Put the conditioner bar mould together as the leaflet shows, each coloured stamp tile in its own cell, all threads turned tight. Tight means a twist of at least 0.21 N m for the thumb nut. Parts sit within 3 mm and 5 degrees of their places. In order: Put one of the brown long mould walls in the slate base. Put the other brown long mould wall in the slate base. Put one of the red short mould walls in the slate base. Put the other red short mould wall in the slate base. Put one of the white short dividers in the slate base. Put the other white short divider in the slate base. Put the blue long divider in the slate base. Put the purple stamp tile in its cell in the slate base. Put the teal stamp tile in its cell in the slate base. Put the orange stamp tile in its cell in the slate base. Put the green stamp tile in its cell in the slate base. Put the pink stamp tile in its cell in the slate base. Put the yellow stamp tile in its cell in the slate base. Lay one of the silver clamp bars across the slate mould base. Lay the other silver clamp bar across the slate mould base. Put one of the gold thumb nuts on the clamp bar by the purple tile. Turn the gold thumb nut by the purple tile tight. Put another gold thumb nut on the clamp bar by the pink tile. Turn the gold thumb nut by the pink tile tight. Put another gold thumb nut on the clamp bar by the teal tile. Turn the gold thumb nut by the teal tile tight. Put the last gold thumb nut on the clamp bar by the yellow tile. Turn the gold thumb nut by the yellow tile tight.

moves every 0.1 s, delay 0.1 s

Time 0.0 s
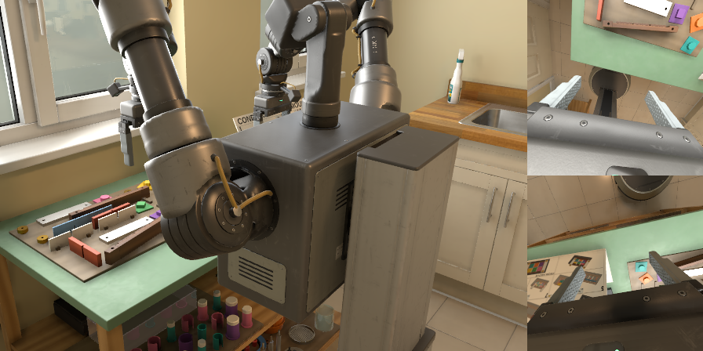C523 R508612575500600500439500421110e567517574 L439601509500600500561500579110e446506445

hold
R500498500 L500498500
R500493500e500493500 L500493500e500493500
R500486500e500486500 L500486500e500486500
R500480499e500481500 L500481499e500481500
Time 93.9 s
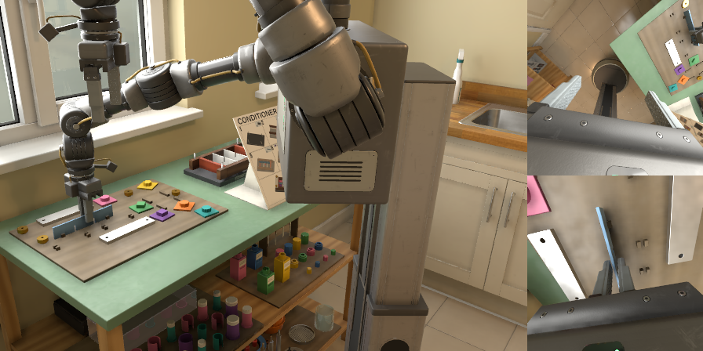C523 R379668560499600500577501437004e435573567 L429565471500600500499500600110e474469426

hold
hold
R500494500
R500489500
R502482503
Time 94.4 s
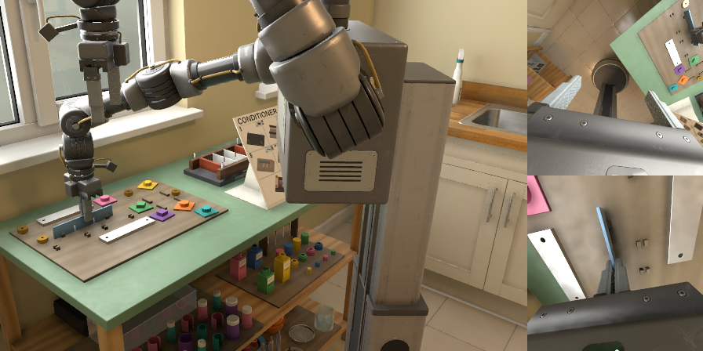C523 R379667560499600500577501437003e435573568 L429565471500600500499500600110e474469426

R506478507e502481525
R514478516
R524483526499500499500
R532489536
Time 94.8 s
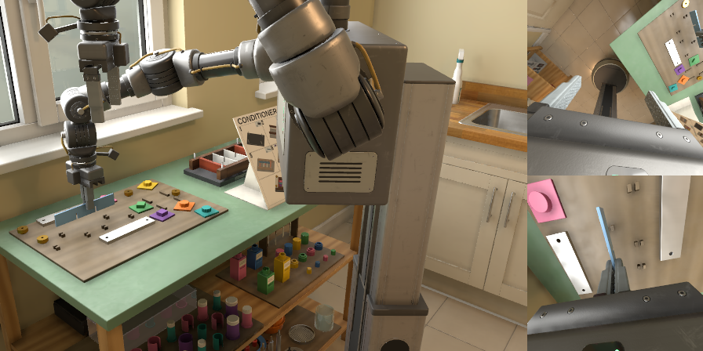C523 R382659564499600501577501437003e437566579 L428565471500600500499500600110e474470426

R537493543
R540495546
R541495547
R540495546
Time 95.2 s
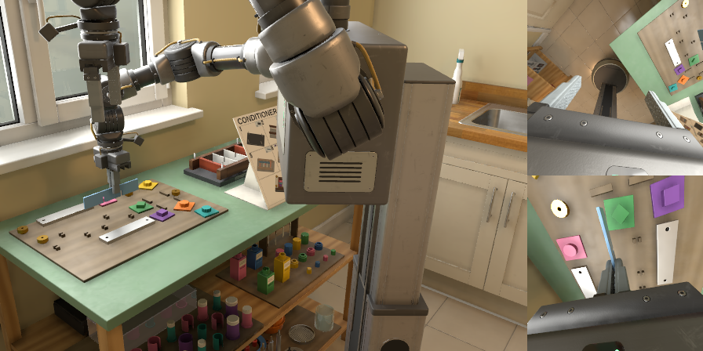C523 R397655582499600500577501437003e449563603 L429565472500600500499500600110e474470426

R541495546
R541496546
R541496548
R541496548e542490527
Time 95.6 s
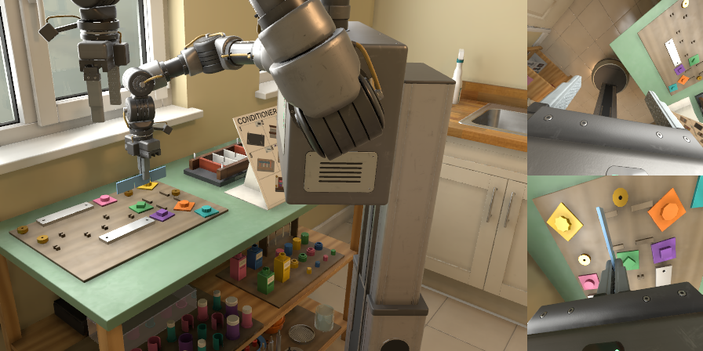C523 R414653603499600500577500437003e467560622 L429565471500600500499500600110e474470426

R541496546
R540495546
R541495547
R541495547
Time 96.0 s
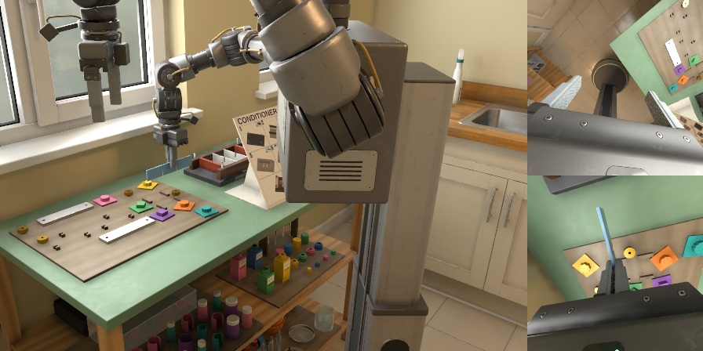C523 R432651625499600500577500437003e486556633 L429565471500600500499500600110e474469426

R541496547
R540496546
R540495547
R540495546
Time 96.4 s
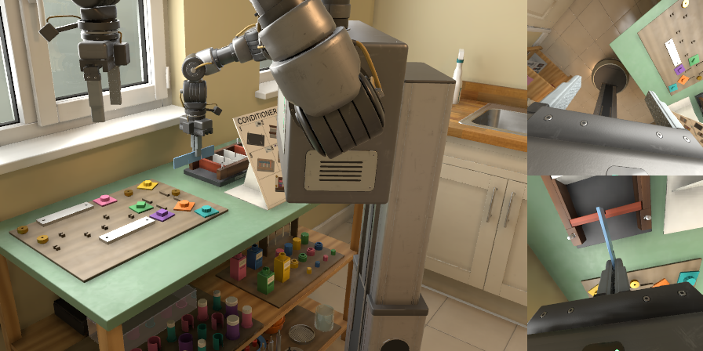C523 R449649647499600499577500437003e503554639 L429565472500600500499500600110e474469426

R540496546
R539498544
R535501539
R528507532
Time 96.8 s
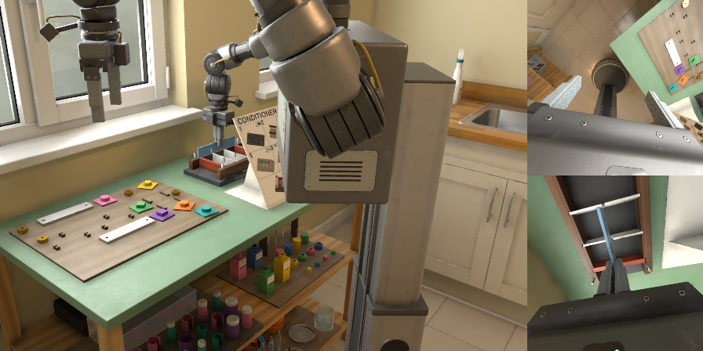C523 R466648667499600499577500437003e514552641 L429565471500600500499500600110e474469426

R519511523
R510512512
R503510504
R501506500501500500500
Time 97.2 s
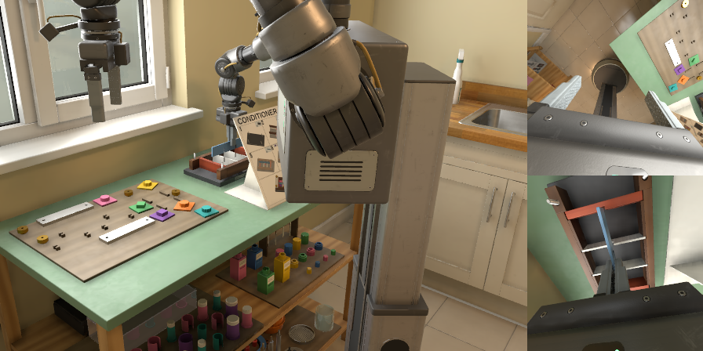C523 R475652678499600499577500437003e514553641 L429565472500600500499500600110e474469426

hold
hold
hold
hold
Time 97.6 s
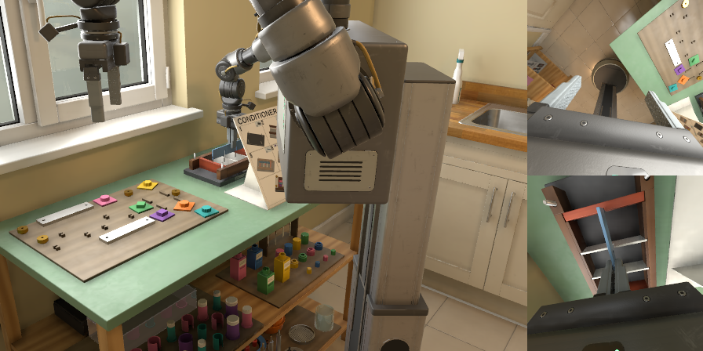C523 R475654678499600500577500437003e514553641 L429565471500600500499500600110e474469426

hold
R499500500
hold
hold
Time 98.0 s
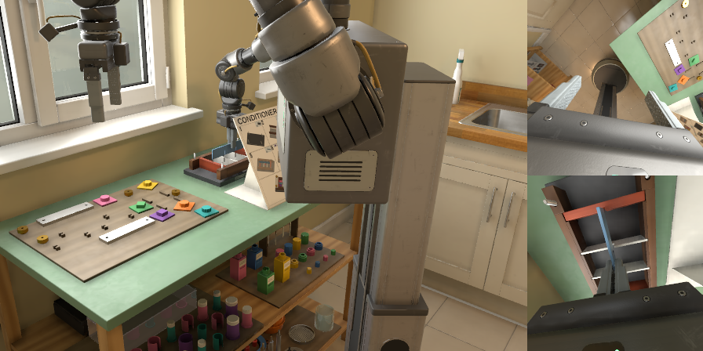C523 R475654678499600500577500437003e514553641 L429565471500600500499500600110e474469426

hold
R500502499
R500505499
R500506499
R500505500
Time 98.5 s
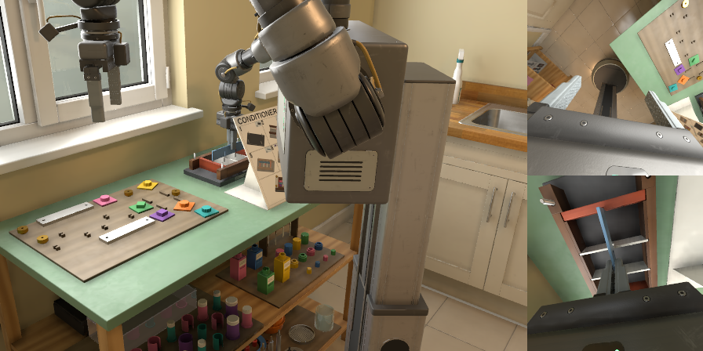C523 R475655678500600500577500437003e513554641 L429565471500600500499500600110e474469426

R501503500
hold
R501502500
R500502501
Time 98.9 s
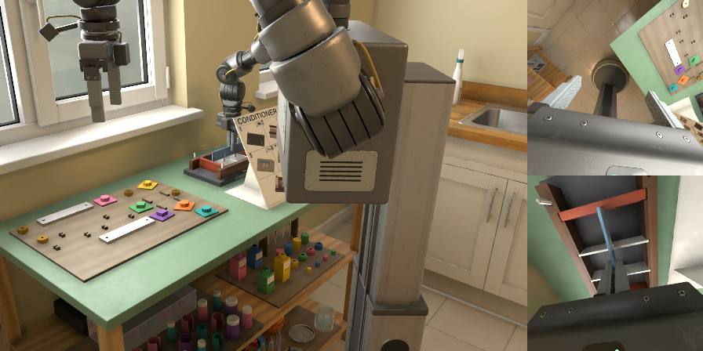C523 R475656678499600499577501437003e513554641 L429565471500600500499500600110e474469426

R500503501
R500504500
hold
hold
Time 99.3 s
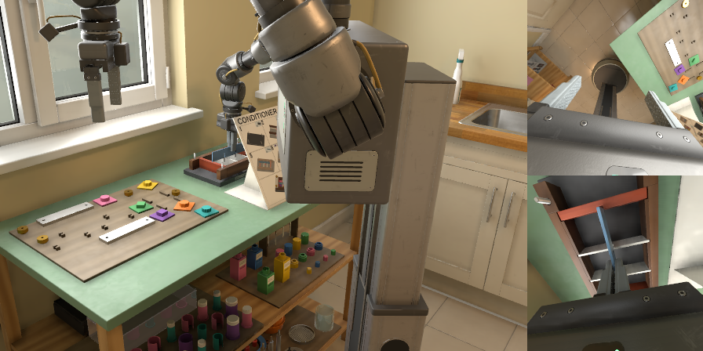C523 R475657678498600499577501437003e513554641 L429565471500600500499500600110e474469426

R501503501501500498500
hold
R500502500
hold
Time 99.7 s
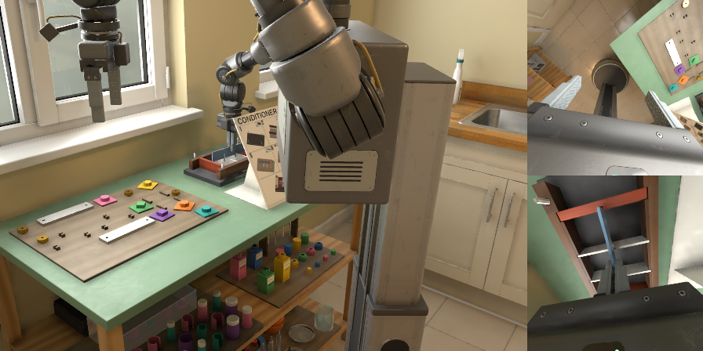C523 R475657678498600498577500437003e512555641 L429565471500600500499500600110e474469426

R501499500
R501497501
R500495501
R500493500
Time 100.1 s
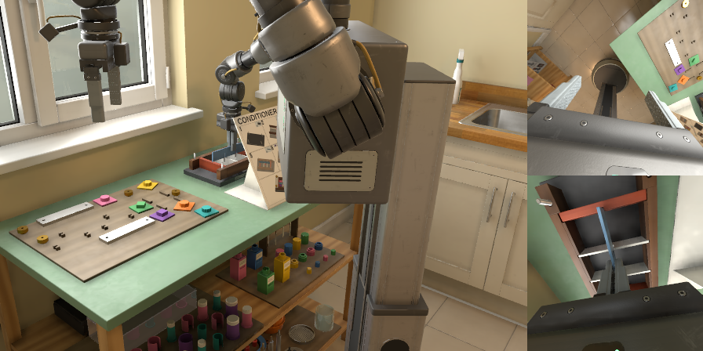C523 R475656678500600500577500437003e513554641 L429565472500600500499500600110e474469426

R500495499
hold
hold
hold
R500502500
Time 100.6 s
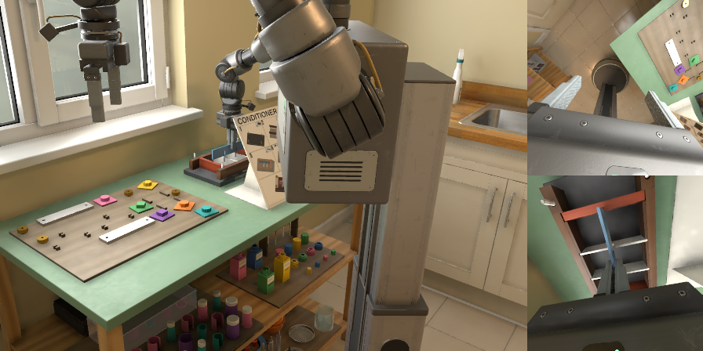C523 R475655678500600500577500437003e513554641 L429565471500600500499500600110e474469426

R500503500
R501503500501501500500
R500503500
R501503499500500500500
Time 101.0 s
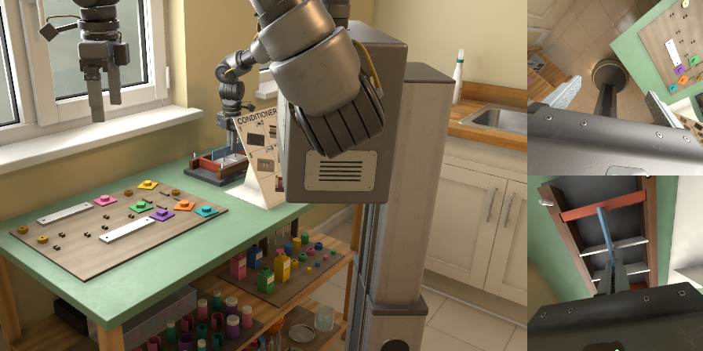C523 R475656678500600500577500436003e513554641 L429565471500600500499500600110e474469426

hold
R500500500
R498500501
R499502501
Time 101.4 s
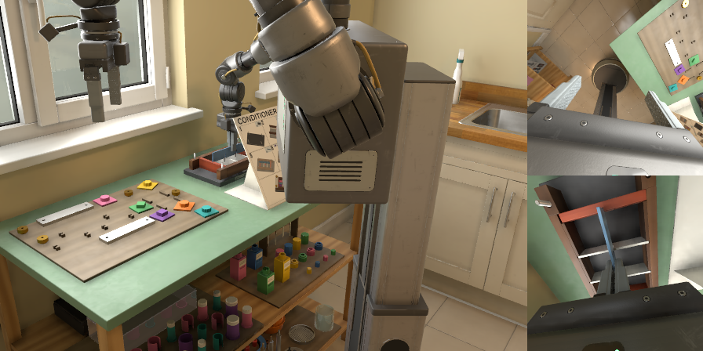C523 R475657678500600500577500436003e513554641 L429565471500600500499500600110e474469426

R501502500
R501501499
hold
hold
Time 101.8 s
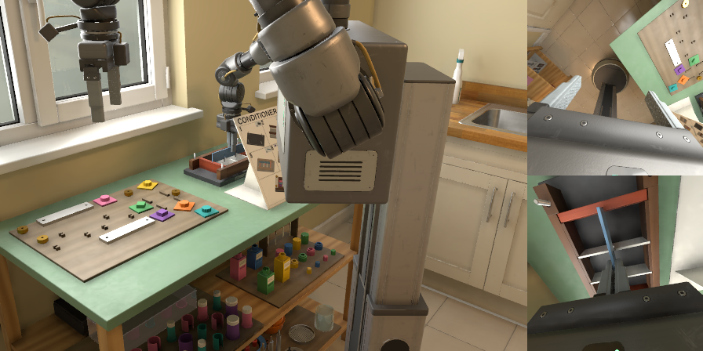C523 R475658678500600500577500436003e512555640 L429565471500600500499500600110e474469426

hold
R500500500
R500502500
R500506500
R501508500
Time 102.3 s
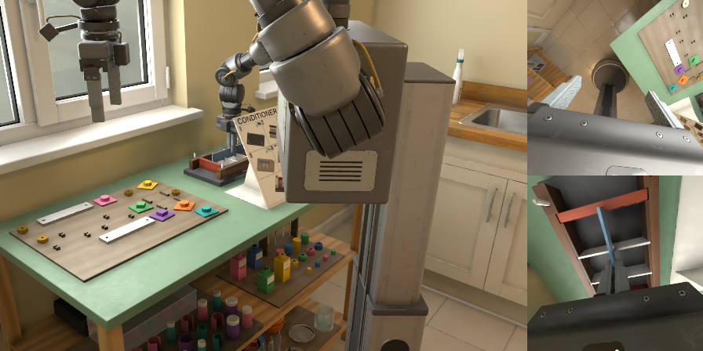C523 R475658678500600500577500436003e512555640 L429565471500600500499500600110e474469426

R500506499
R500505499
R500504499
R500503500
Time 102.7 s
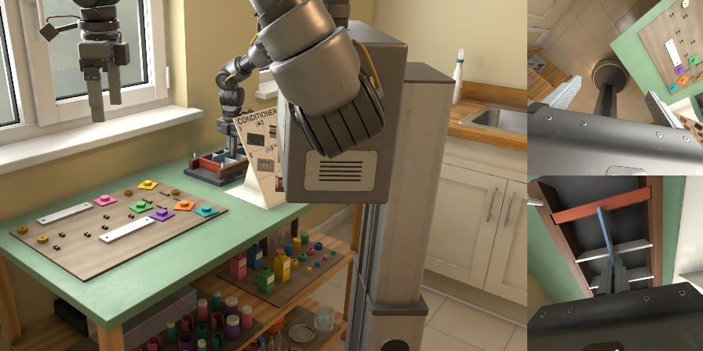C523 R475661678500600500577500436003e511556640 L429565471500600500499500600110e474469426

hold
hold
hold
hold
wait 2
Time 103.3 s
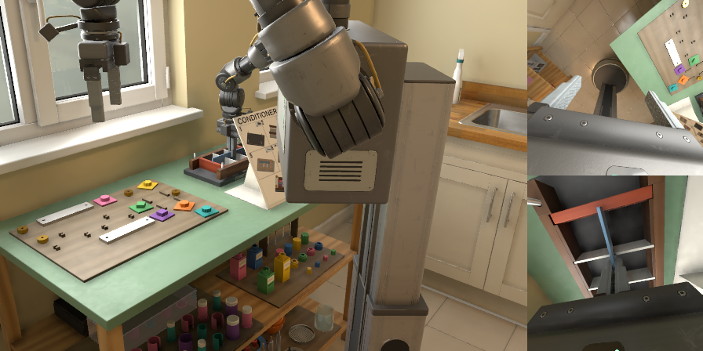C523 R475662678500600500577500436003e510557640 L429565471500600500499500600110e474469426

R501499499
hold
hold
hold
R500504500
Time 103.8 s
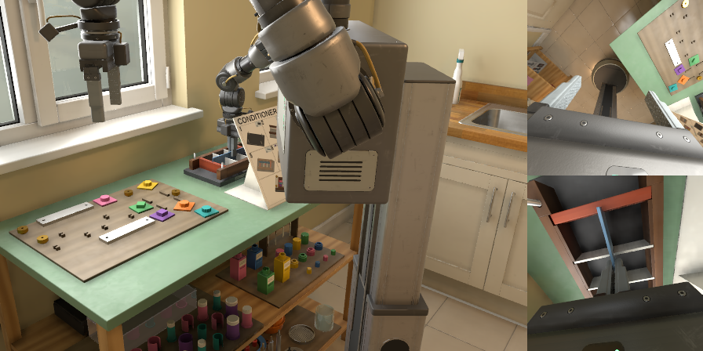C523 R475662678500600500577500436003e511556640 L429565471500600500499500600110e474469426

R500508500500499500500
R500508500
R500505500
hold
